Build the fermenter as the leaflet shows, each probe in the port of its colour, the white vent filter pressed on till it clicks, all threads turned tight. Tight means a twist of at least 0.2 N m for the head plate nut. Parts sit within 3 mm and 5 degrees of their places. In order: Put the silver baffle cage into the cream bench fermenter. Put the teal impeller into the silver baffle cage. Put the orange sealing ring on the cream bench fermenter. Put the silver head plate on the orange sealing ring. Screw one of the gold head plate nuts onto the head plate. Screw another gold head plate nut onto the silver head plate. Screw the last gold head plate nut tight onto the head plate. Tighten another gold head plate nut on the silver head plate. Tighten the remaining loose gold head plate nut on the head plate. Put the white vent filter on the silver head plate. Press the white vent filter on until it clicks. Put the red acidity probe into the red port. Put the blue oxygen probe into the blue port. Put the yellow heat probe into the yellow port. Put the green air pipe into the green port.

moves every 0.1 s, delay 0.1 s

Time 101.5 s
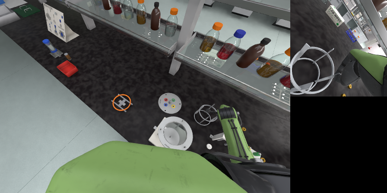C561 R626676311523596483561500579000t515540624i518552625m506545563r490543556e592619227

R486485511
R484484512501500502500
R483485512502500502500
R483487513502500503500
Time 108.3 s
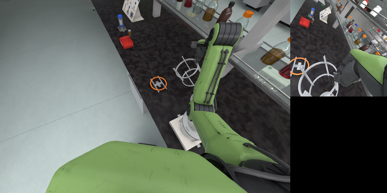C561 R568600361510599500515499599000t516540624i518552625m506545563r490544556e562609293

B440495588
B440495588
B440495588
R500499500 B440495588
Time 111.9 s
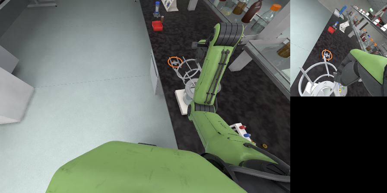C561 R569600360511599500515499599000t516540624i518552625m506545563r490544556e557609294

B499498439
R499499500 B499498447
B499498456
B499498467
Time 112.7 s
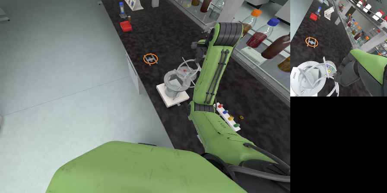C561 R569600360510599500515499599000t516540624i518552625m506545563r490544556e559609293

hold
hold
hold
hold
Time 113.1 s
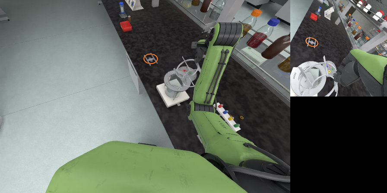C561 R569600361510599500515499599000t516540624i518552625m506545563r490544556e559609292

hold
R497499502499497499500 B500500500
R494498504499494498500
R490497506499491497500
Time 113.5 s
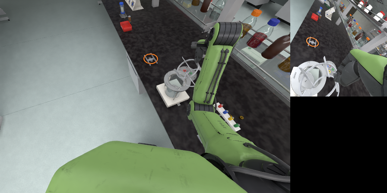C561 R568600361511599499512499599000t516540624i518552625m506545563r490544556e559609293

R487496508499489496500
R485496510500487496500
R484496511500486495500
R484495511501486494500
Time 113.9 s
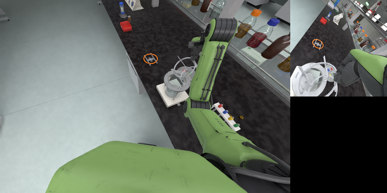C561 R563599365517599501496500600000t516540624i518552625m506545563r490544556e555607295

R484495510501485494500
R483499510501486494500
R483503510502486495500
R484511509502487495500
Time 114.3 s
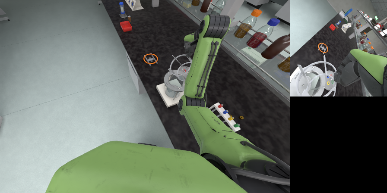C561 R557598369524597506476500597000t516540624i518552625m506545563r490544556e550605298

R486517507502489496500
R489519504501492497500
R493516502
R496510501500498499500t501511496
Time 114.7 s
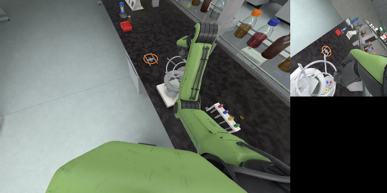C561 R553605372528595512463500593000t516540624i518552625m506545563r490544556e545608295

hold
hold
hold
R500499499
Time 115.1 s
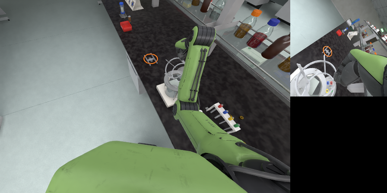C561 R552607373529595512462500592000t516540624i518552625m506545563r490544556e544609294

hold
R501499499
hold
R500499499
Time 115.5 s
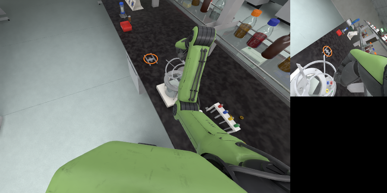C561 R552607373529595512462500592000t516540624i518552625m506545563r490544556e544610294

hold
hold
R496502498500500501500
R491505497499500502500
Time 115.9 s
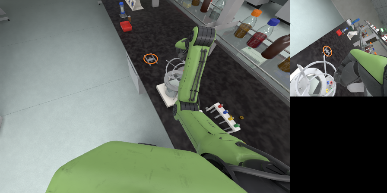C561 R552607372529595512462500592000t516540624i518552625m506545563r490544556e544610294

R486508496498500504500
R482510495498500505500
R483510495498500505500
R487509496
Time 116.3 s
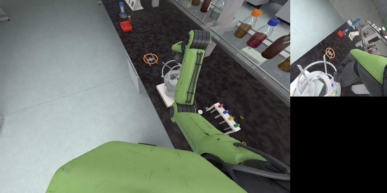C561 R546611371523597510462500592000t516540624i518552625m506545563r490544556e541611292

R493508498499500502500
R497509499
R499507500
R500504500
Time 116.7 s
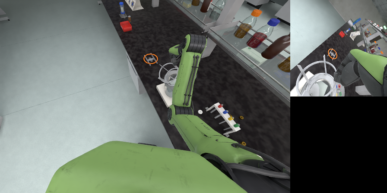C561 R543615370521597508462500592000t516540624i518552625m506545563r490544556e539613290

R502501500
R505501501500500499500
R508500503501501498500
R511500504501501498500
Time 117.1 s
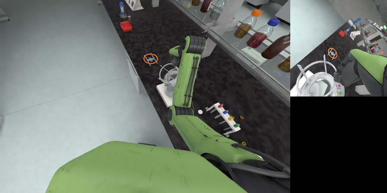C561 R545616370522597508462500593000t516540624i518552625m506545563r490544556e539614290

R515501505500501497500
R517502507500501496500
R519503507500502496500
R520504507501502496500
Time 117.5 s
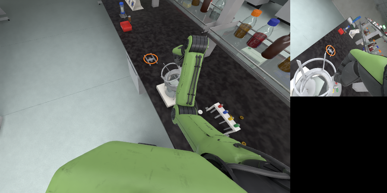C561 R551617373526596509464502593000t516540624i518552625m506545563r490544556e543613290

R520505507501502496500
R519506507500502496500
R519506507500502496500
R519507507500502496500
